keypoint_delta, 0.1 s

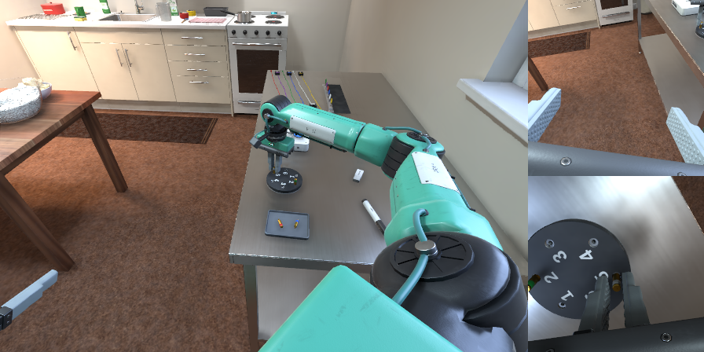R 37 546 704, 0 100 1, -85 0 53, 14. L -377 353 218, 11 38 92, 93 29 -23, 110. Camera 586, 0 64 77, 100 0 0

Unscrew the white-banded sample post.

R499499500491501483510501514 L500500500500500500500500500
